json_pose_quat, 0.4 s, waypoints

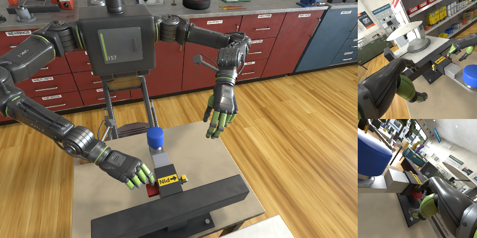R 612 -33 856, 29 33 -90, 57 69 44, 32, tips 15 14 124, 15 80 125, 6 43 74, -10 40 66, -21 39 59. L 552 199 975, 13 -31 -94, -95 25 -21, 71, tips 15 -4 124, 24 -90 125, 7 -90 125, -10 -41 66, -21 -39 59. Base. Camera 920 -50 1427, -66 26 -70, 32 95 5
{"right": {"position": [0.612, -0.033, 0.856], "rotation": [0.079, 0.332, 0.916, 0.211], "gripper": 0.032, "thumb": [0.015, 0.014, 0.124], "index": [0.015, 0.080, 0.125], "middle": [0.006, 0.043, 0.074], "ring": [-0.010, 0.040, 0.066], "little": [-0.021, 0.039, 0.059]}, "left": {"position": [0.552, 0.199, 0.975], "rotation": [0.042, 0.590, -0.789, 0.165], "gripper": 0.071, "thumb": [0.015, -0.004, 0.124], "index": [0.024, -0.090, 0.125], "middle": [0.007, -0.090, 0.125], "ring": [-0.010, -0.041, 0.066], "little": [-0.021, -0.039, 0.059]}, "base": [0.000, 0.000, 0.000]}

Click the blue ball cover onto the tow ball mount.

{"right": {"position": [0.612, -0.033, 0.858], "thumb": [0.015, 0.015, 0.124], "middle": [0.006, 0.043, 0.075]}, "left": {"middle": [0.006, -0.090, 0.125], "little": [-0.021, -0.040, 0.059]}}
